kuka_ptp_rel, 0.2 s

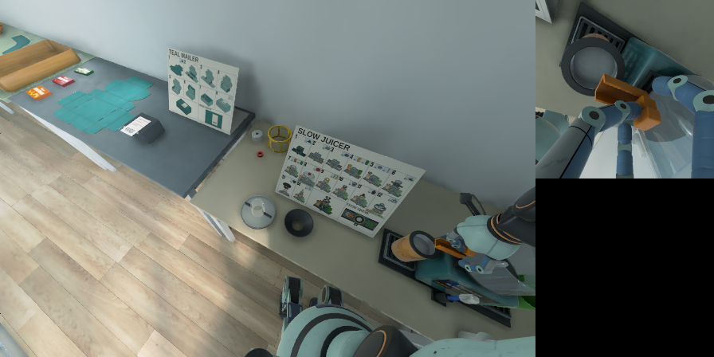R joints 38 1 130 -2 33 70, 260 -246 953, 4 -19 -98, -27 -95 17, 47, tips 0 12 139, 36 21 146, -36 21 147. Torso joints 228. Base. Camera 42 228 1461, 52 12 -85, 23 -97 0

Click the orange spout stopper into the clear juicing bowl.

PTP_REL {A1 0.90, A2 -0.93, A3 1.46, A4 1.86, A5 -2.35, A6 -2.05}
GRIP(50.8)
